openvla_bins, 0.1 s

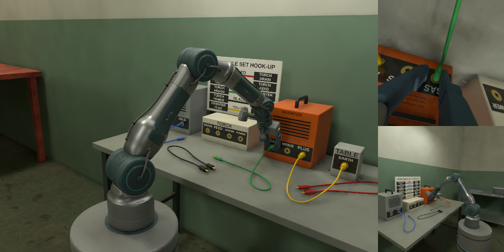R 368 91 1403, 29 72 64, -79 -20 58, 28. Base. Camera 1405, 2 -96 -29

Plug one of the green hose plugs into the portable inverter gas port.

119 119 117 128 123 127 79 128 128 128
